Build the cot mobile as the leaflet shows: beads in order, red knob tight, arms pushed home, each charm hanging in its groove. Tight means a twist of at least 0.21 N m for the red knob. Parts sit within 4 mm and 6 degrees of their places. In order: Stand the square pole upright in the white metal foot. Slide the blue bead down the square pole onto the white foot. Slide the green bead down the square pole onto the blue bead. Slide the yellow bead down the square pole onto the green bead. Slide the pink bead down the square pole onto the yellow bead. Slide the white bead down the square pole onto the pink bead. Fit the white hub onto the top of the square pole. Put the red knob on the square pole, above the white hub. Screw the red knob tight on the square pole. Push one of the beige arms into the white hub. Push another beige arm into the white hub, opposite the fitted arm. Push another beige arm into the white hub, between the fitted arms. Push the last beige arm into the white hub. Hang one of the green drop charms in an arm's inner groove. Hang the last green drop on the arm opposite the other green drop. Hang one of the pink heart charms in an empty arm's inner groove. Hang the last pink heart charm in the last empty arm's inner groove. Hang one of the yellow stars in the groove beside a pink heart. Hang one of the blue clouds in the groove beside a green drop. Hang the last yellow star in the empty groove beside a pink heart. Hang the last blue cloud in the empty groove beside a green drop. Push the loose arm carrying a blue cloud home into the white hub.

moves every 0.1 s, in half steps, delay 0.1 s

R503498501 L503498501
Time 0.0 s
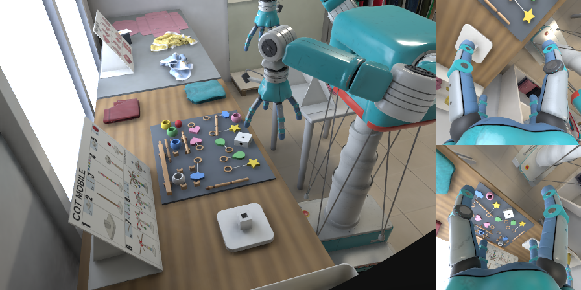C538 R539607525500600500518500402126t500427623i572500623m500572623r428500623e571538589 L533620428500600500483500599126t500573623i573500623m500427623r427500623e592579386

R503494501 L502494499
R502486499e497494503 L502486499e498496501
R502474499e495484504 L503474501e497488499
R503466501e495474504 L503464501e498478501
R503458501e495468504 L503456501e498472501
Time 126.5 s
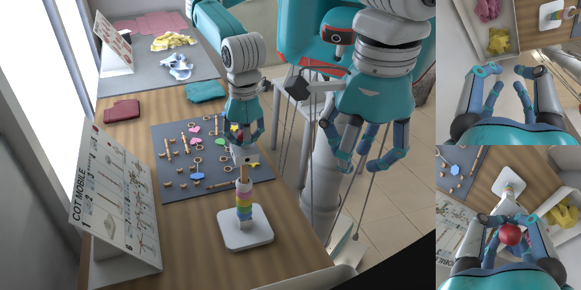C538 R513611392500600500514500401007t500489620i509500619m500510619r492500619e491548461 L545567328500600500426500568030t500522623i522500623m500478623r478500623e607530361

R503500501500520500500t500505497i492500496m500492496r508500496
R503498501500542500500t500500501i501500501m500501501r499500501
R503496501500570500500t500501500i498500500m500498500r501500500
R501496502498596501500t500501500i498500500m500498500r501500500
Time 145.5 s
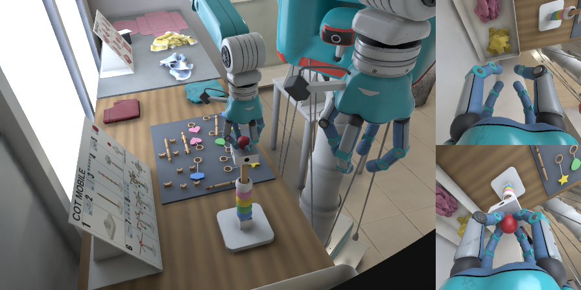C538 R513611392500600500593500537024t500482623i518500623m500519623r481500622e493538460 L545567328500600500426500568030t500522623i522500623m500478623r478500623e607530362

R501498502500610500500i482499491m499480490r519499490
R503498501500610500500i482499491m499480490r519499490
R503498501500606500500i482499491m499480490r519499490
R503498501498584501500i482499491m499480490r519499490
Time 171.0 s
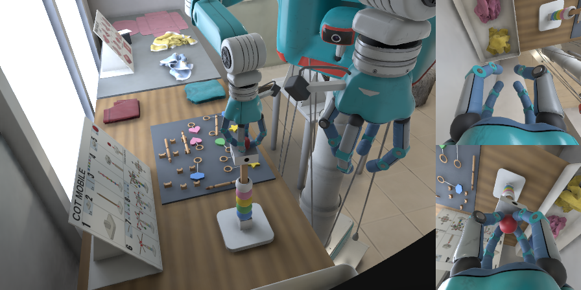C538 R513611392500600500472500404024t500482622i519500622m500519623r481500622e491547461 L545567328500600500426500568030t500522623i522500623m500478623r478500623e607530361

R503494501500610500500
R501494502500610500500
R501496502498610501500e500488500
R501496502499610503500
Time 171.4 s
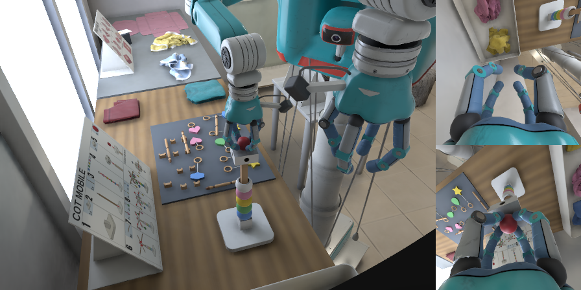C538 R513611392501600500410501456024t500482622i519500622m500519623r481500622e491546461 L545567328500600500426500568030t500522623i522500623m500478623r478500623e607530361

R501496504500610500500
R503496503500610500500
R501496502500610500500
R501496502500610500500
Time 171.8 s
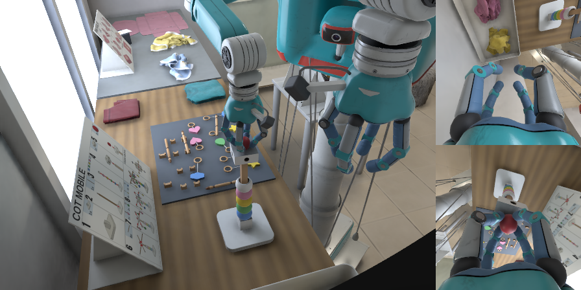C538 R513611392500600500407500537024t500482622i519500622m500519623r481500622e491544461 L545567328500600500426500568030t500522623i522500623m500478623r478500623e607530361

R501494502498610501500
R503494501498610501500
R503496501500610500500
R503496501500610500500
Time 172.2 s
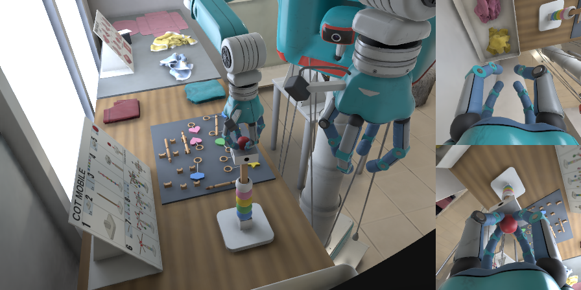C538 R513611392500600500465500594024t500482622i519500622m500519623r481500622e492543461 L545567328500600500426500568030t500522623i522500623m500478623r478500623e607530361

R501496502500610500500
R501496504500610500500
R501496504500610500500e505486496
R503496501500610500500
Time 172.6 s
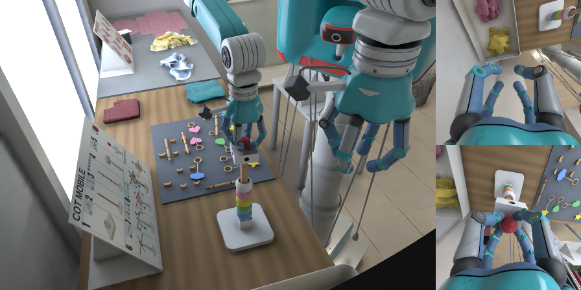C538 R513611392501600500546500589024t500482622i519500622m500519623r481500622e492542461 L545567328500600500426500568030t500522623i522500623m500478623r478500623e607530361

R503496501500610500500
R503494501500608500500
R501494502500608500500
R501496502500610500500
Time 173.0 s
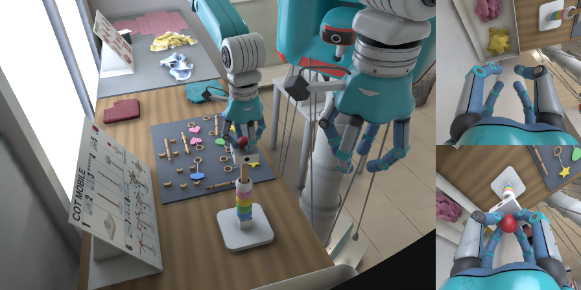C538 R513611392501600500597499526024t500482622i519500622m500519623r481500622e493539460 L545567328500600500426500568030t500522623i522500623m500478623r478500623e607530361

R503496501500612500500
R503496501501610502500
R501496502500604500500
R501496502500582500500
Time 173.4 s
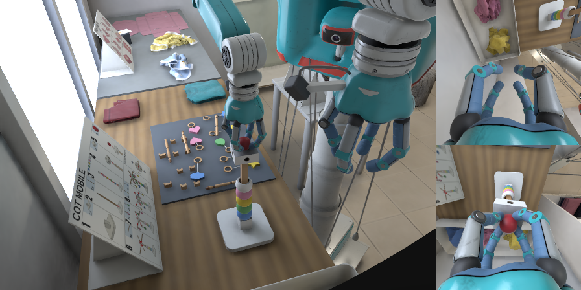C538 R513611392500600500584500446024t500482622i519500622m500519623r481500622e494537460 L545567328500600500426500568030t500522623i522500623m500478623r478500623e607530361

R501496502500554500500
R503496501500526500500
hold
hold
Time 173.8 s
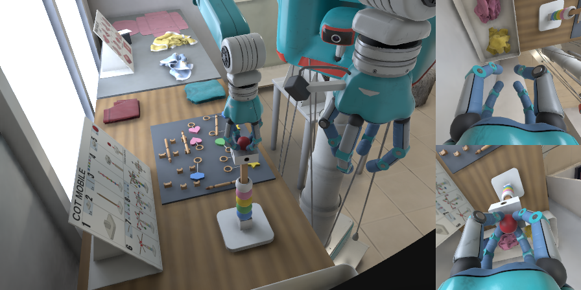C538 R513611392501600500561500421024t500482622i519500622m500519623r481500622e495535459 L545567328500600500426500568030t500522623i522500623m500478623r478500623e607530361

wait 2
Ri483499492r517499492
R503494503i483499492r517499492
Ri483499492r517499492
Ri483499491r517499491
Ri483499491r517499491
Ri483499491r517499491
Rt500509496i487499494m500486493r513499494
Rt500503499i495500498m500495498r504500498
Rt500499500i501500500m500501500r499500500
Rt500498500i502500500m500502500r498500500
Rt500497500i503500500m500503500r497500500
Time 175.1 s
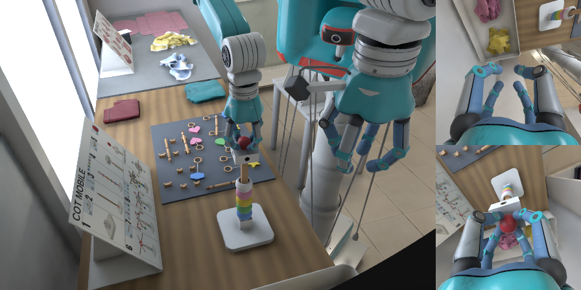C538 R513611392501600500561500421027t500480623i520500623m500520623r480500622e495535460 L545567328500600500426500568030t500522623i522500623m500478623r478500623e607530361

Rt500496500i504500500m500504500r496500500
Rt500495500i505500500m500505500r495500500
hold
Ri503500500
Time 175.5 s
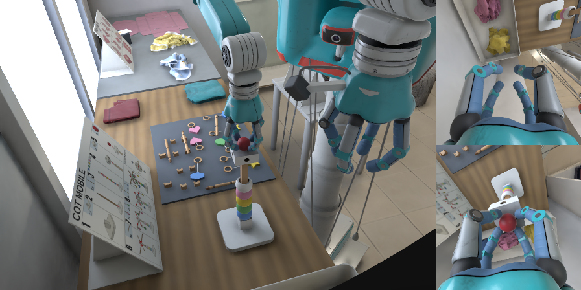C538 R513611392501600500561500421036t500475623i524500623m500525623r476500622e495535460 L545567328500600500426500568030t500522623i522500623m500478623r478500623e607530361

Rt500499500
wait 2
R501500502498496501500
R501500502498472501500
R501498502500444500500
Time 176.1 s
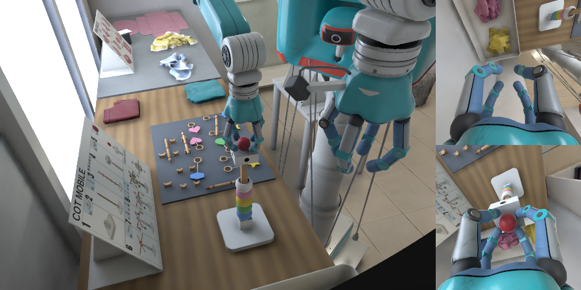C538 R513611392500600500562499422039t500474623i526500623m500526623r474500622e495535460 L545567328500600500426500568030t500522623i522500623m500478623r478500623e607530361

R501496502501418502500
R503496501501398502500
R503498501500392500500
R501498504500392500500
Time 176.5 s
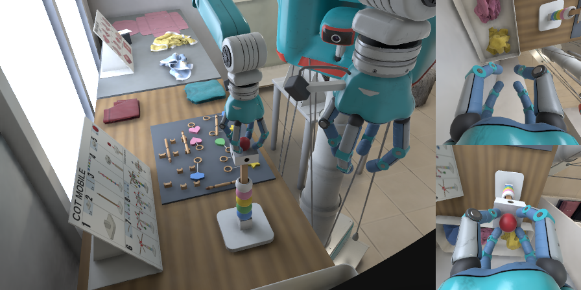C538 R513611392500600500595500469039t500474623i526500623m500526623r474500623e494537460 L545567328500600500426500568030t500522623i522500623m500478623r478500623e607530361

R501496502500390500500
R503496501500390500500
R503498501500390500500
R501498502500390500500
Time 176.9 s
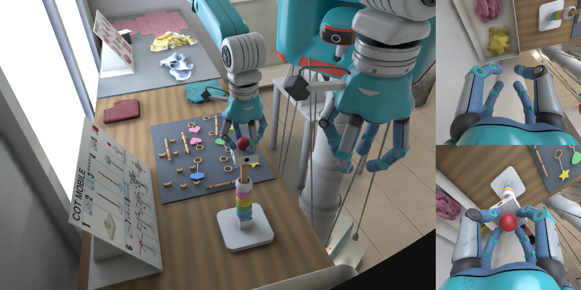C538 R513611392500600500587500549039t500474623i526500623m500526623r474500623e493540460 L545567328500600500426500568030t500522623i522500623m500478623r478500623e607530361

R501498502500390500500
R501498502500390500500
R503496501500390500500
R503496501500390500500
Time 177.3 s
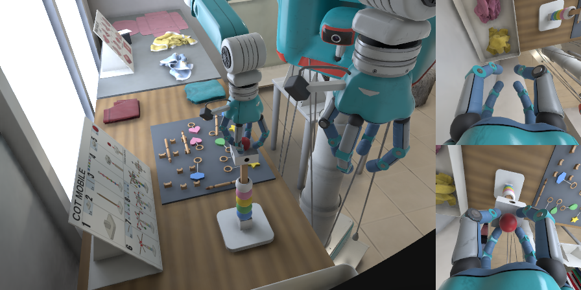C538 R513611392501600500522500598039t500474623i526500623m500526623r474500623e492542461 L545567328500600500426500568030t500522623i522500623m500478623r478500623e607530361

R503496501500390500500
R501498502500392500500
R501498502500390500500
R501498502500390500500
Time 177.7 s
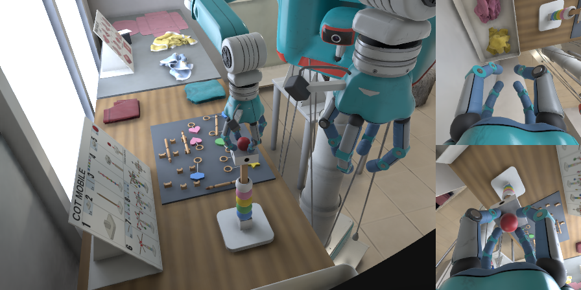C538 R513611392500600500443500582039t500474623i526500623m500526623r474500623e492544461 L545567328500600500426500568030t500522623i522500623m500478623r478500623e607530361

R503498501500390500500
R503496503500390500500
R501496502500390500500
R501498502500390500500
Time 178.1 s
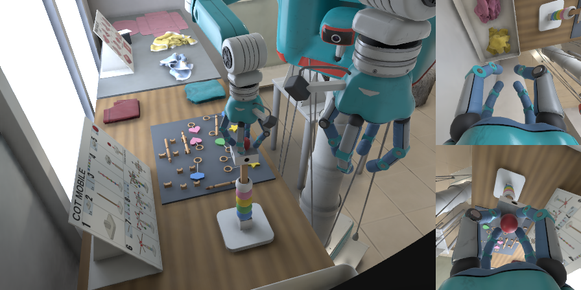C538 R513611392500600500401500512039t500474623i526500623m500526623r474500623e491545461 L545567328500600500426500568030t500522623i522500623m500478623r478500623e607530361

R503498501500390500500
R503498501500390500500
R501496502500390500500
R501496502500394500500
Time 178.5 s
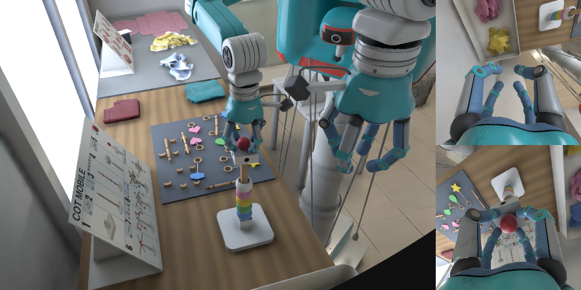C538 R513611392500600500424500435039t500474623i526500623m500526623r474500623e491546461 L545567328500600500426500568030t500522623i522500623m500478623r478500623e607530361

R501496502500408500500
R503498503500430500500
R503498501500460500500
hold
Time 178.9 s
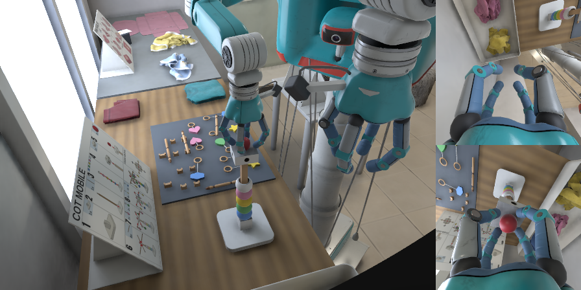C538 R513611393500600500483500401039t500474623i526500623m500526623r474500623e491547461 L545567328500600500426500568030t500522623i522500623m500478623r478500623e607530361

hold
R501496502500500500500
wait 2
Rt500503500i496500500m500496500r503500500
Rt500511500i489500500m500488500r511500500
Ri489500500m500489500
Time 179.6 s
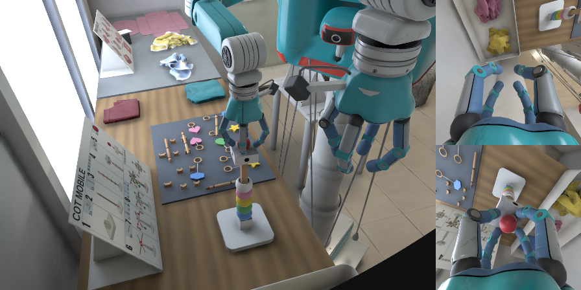C538 R513611392500600500489500401038t500474623i526500623m500526623r474500622e491547461 L545567328500600500426500568030t500522623i522500623m500478623r478500623e607530361

Rt500501500i497500499m500496499r502500500
Rt500506496i489500494m500487493r511500494
Rt500514491i479500487m500477486r521500487
Rt500519489i474500484m500473483r526500484
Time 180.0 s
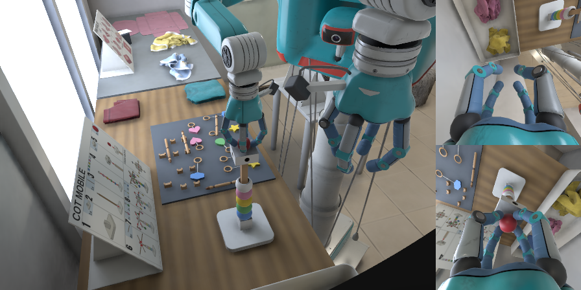C538 R513611392500600500489500401026t500480623i519500623m500519623r480500623e491547461 L545567328500600500426500568030t500522623i522500623m500478623r478500623e607530361

Ri475500485
Ri476500486m500475485r524500486
Rt500517491
R503498503500502500500
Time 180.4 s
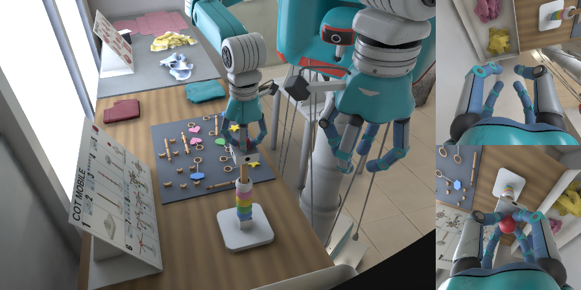C538 R513611392500600500489500401023t500482622i518500622m500518622r481500622e491547461 L545567328500600500426500568030t500522623i522500623m500478623r478500623e607530361

R503498503500516500500
R501496502500536500500
R501494502500568500500
R501496502500596500500
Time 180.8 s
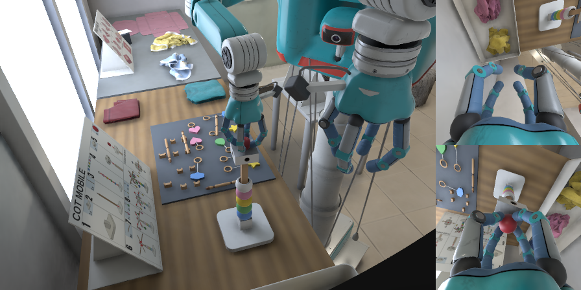C538 R513611392500600500469500405023t500482622i518500622m500518622r481500622e491547461 L545567328500600500426500568030t500522623i522500623m500478623r478500623e607530361

R501496502500608500500
R501494502500610500500e502488499
R503494501500610500500
R503496501498610501500
